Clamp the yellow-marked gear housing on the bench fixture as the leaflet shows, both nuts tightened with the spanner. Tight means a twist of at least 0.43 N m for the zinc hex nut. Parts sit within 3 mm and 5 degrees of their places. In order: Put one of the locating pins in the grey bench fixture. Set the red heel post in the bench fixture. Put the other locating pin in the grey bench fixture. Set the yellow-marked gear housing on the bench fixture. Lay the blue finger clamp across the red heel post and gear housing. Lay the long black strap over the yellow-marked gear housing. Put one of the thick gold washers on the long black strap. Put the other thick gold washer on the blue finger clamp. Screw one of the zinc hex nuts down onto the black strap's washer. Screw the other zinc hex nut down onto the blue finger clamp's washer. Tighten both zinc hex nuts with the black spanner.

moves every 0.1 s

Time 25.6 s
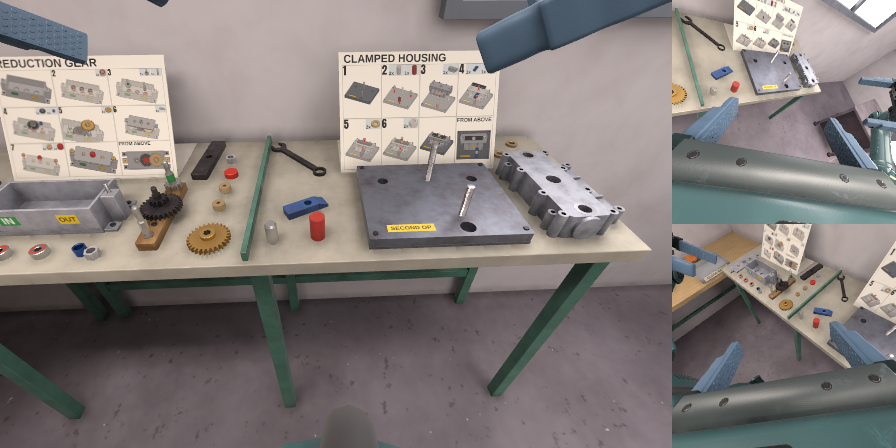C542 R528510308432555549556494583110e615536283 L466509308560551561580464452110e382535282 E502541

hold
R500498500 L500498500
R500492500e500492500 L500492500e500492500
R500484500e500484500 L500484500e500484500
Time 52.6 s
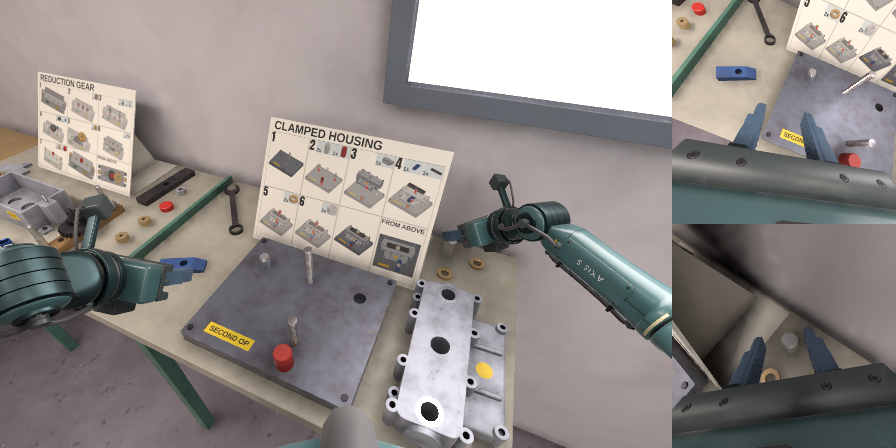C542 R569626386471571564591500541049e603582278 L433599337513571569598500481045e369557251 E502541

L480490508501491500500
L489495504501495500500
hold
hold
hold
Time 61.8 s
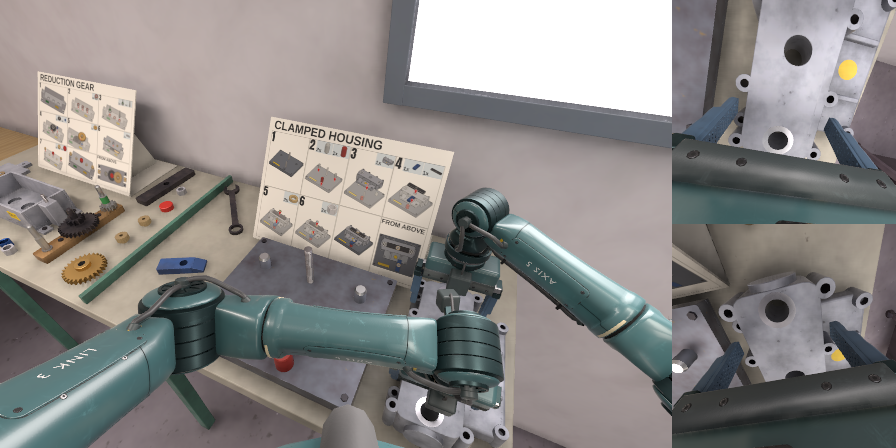C542 R552631338498600493593500463110e596585281 L538631304509597524593500464110e458581299 E502541

R499517497 L501516502
R499514498 L501513502
R500508499 L500508501
hold
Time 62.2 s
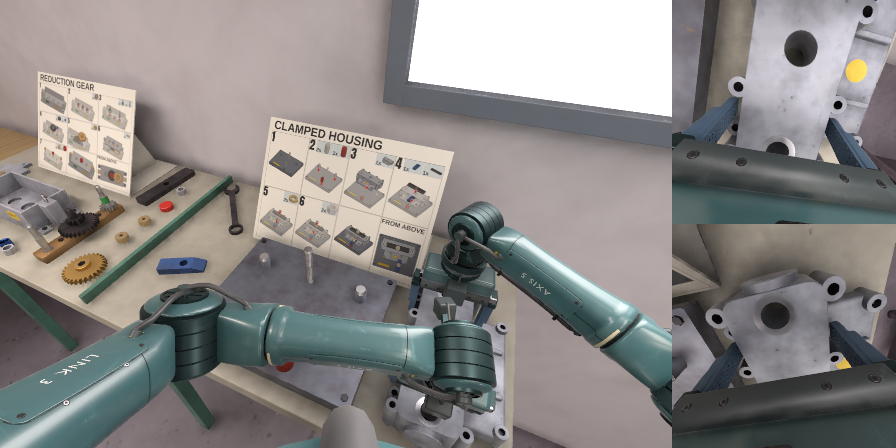C542 R552636337498600493593500463110e596587279 L538636305509597524593500464110e458583298 E502541

hold
R500500500
R500500500500500500460 L500500500500500499460
R500500500500500500460 L500500500500500499460
R499500500500500500460 L500500500500500500460
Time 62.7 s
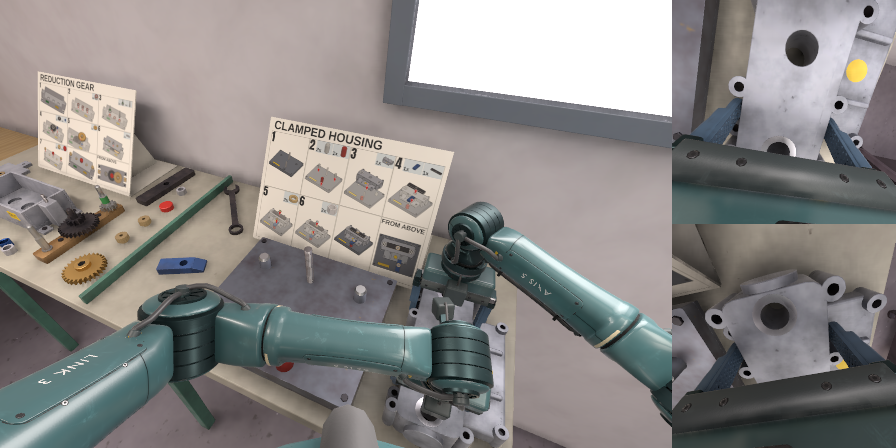C542 R552636337498600493593500463101e596587279 L538636305510597524593499464097e458583298 E502541

R500500500500500500460 L500500500500500501460
R499500500500500500490 L500500500500500501490
R499500500500500500490 L500500500500500500490
R499500499500500500490 L500500501500500500490
R497500495499500501500 L502500505501499500500
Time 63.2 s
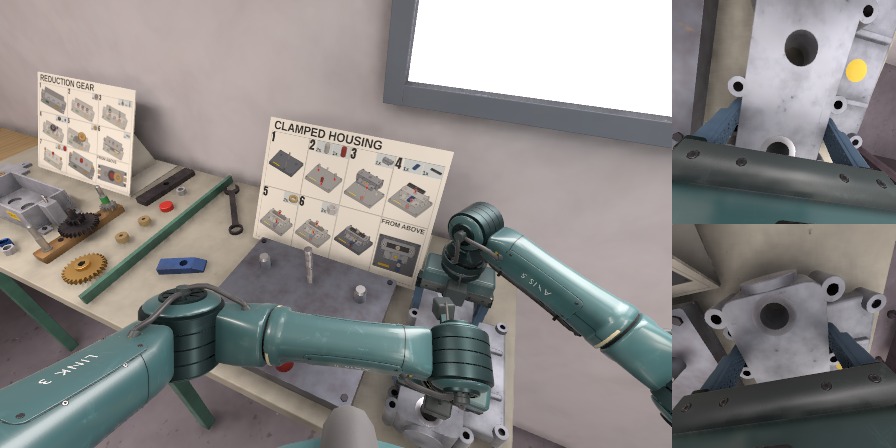C542 R552636337498600493593500463096e596587279 L538636305510597524593499464096e458583298 E502541

R496500491498501501500 L504500509502498500500
R494500486497502502500 L505499514504497499500
R492500482495502502500 L507499518505497497500
R493500484 L506499518
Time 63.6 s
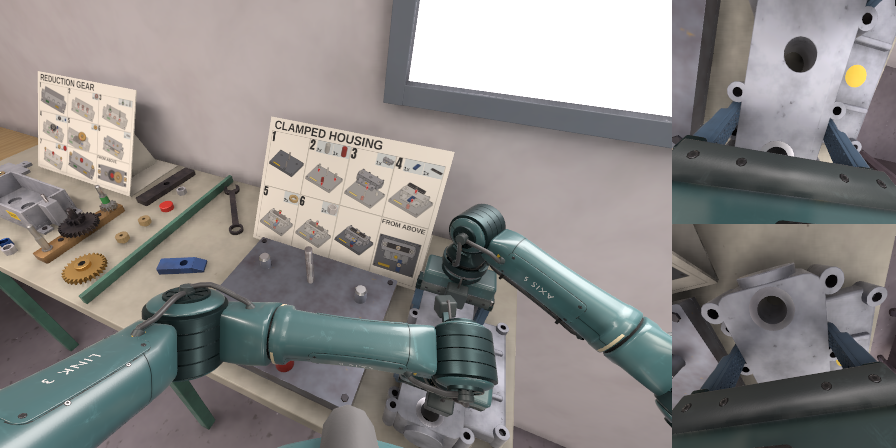C542 R552636335497600493592500462096e597588278 L538636306509596525594500465096e459583298 E502541

R493501486495501502500
hold
hold
R494495487 L505493514
R494489487495499502500 L505487514
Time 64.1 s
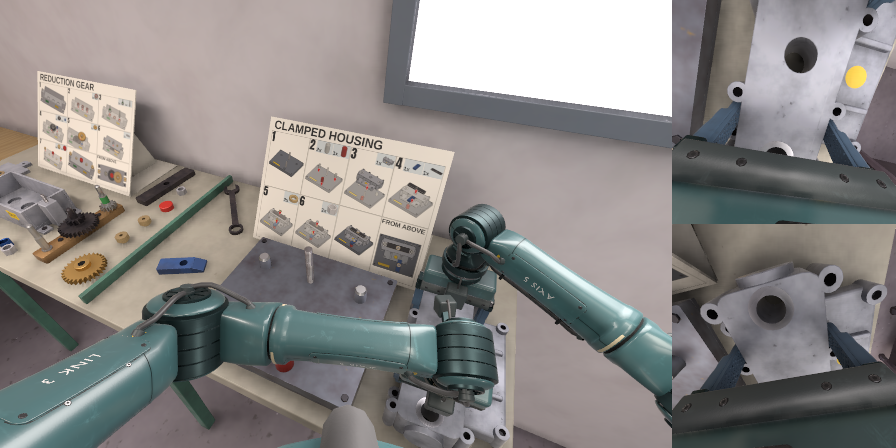C542 R552636335497600493592500461097e597588278 L538636306509597524594500466096e459582298 E502541

R493483487 L505481514
R492476487e503491505 L504474514506499497500
R491468488495500501500e505484510 L501466515506501497500
R491464488495502501500e506480512 L498462516506504496500
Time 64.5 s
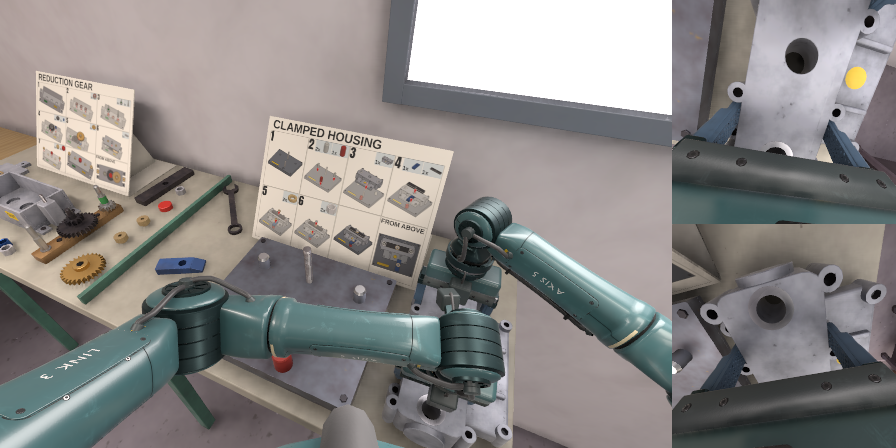C542 R551631334496600494591501459097e599585278 L538631305508597523594501465096e459580299 E502541

R489467489494507501500e504481512 L493465519506508496500
R487472488494511501500e502484511 L488470520506513495500
R485475488494514502500e502486510 L485472521506516495500
R484474488495515502500e502485510 L485471521505516495500
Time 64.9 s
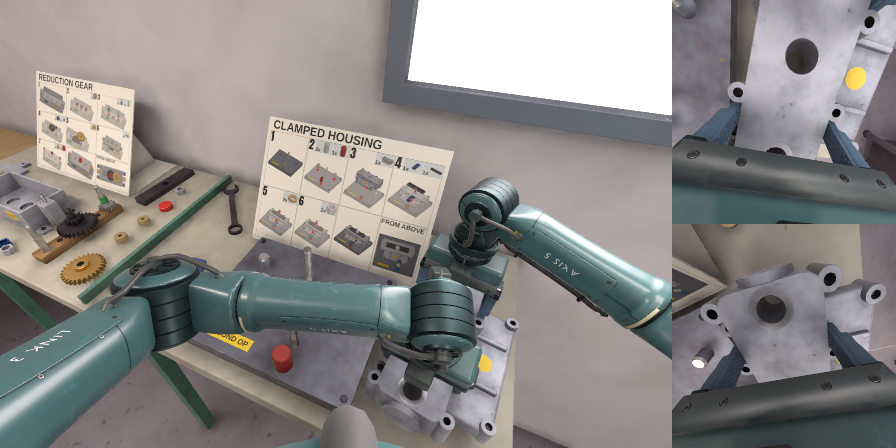C542 R550623334495600495582501442097e602579281 L531623308512597521585500448097e450576303 E502541

R483473488495514502500e501485509 L487471521505516495500
R483472488495514503500e499488508 L488471520505516495500
R481472488496514503500e499489508 L489471520505516495500
R480472488496514504500e499488509 L489471519505516494500
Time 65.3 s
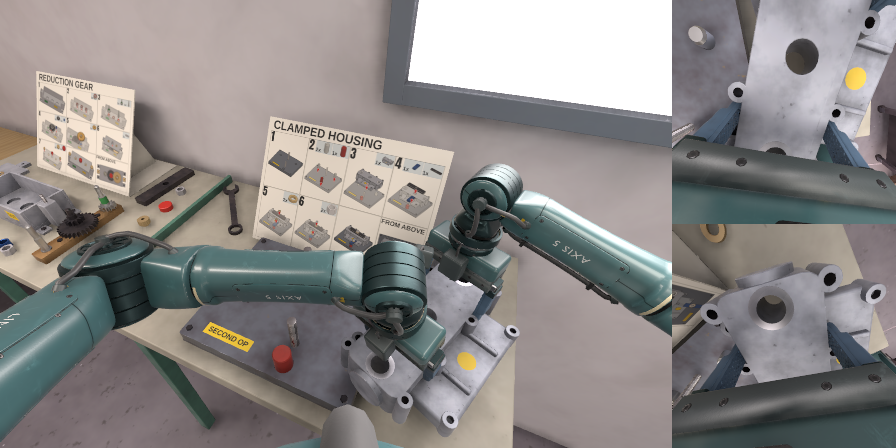C542 R548617333494600496564501423097e603574283 L523617313517597517570500428097e438570306 E502541

R479472488496514504500e498489509 L490470519504516494500
R479471488496514504500e497488509 L491470519504516494500
R478472488497514505500e498486509 L493470518504516494500
R477471489497514505500 L493469517504517494500
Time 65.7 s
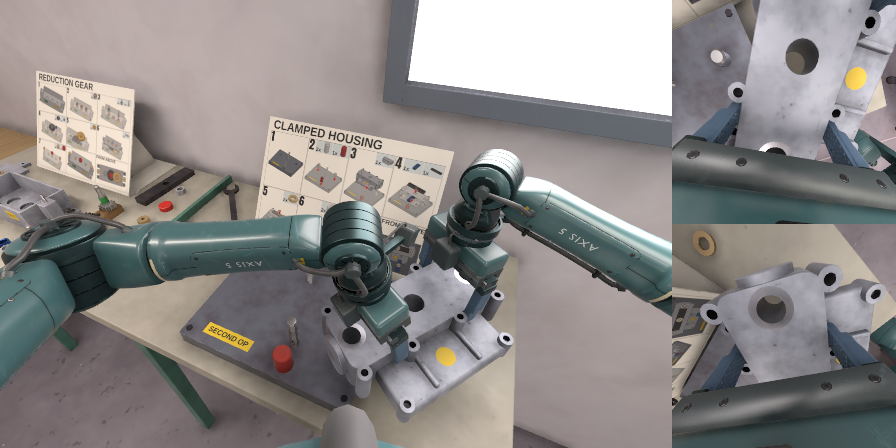C542 R545610332493600497543500410097e604570285 L515610318521597512549500413096e428565306 E502541

R476471489497514505500 L494469517503516494500
R476470490498514505500e495490509 L495469516503516493500
R476471490499514505500e496485510 L496470515503517493500
R475471490499514506500e496487509 L497470514502517493500
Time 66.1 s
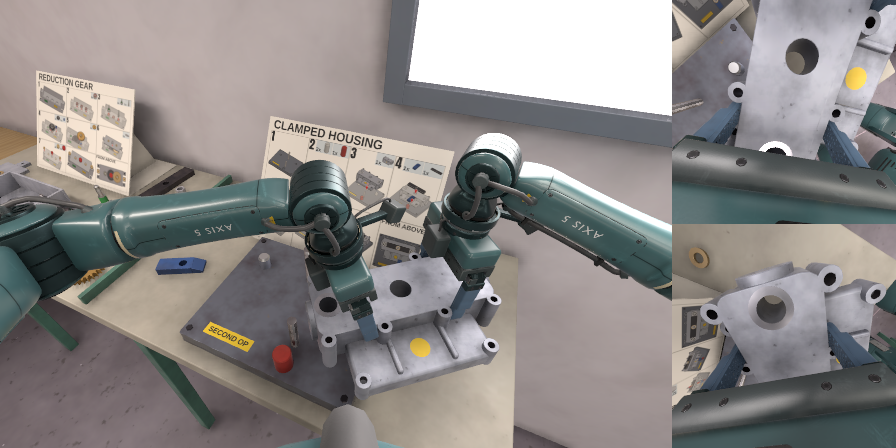C542 R541604330493600499519500402097e603566287 L508604323524597506525500403096e422560306 E502541

R475471491499514506500 L498470513502516493500
R475472492500513506500 L499471511501515493500
R477474493500510506500 L502473509501512493500
R480478495501506506500 L505476505501508493500
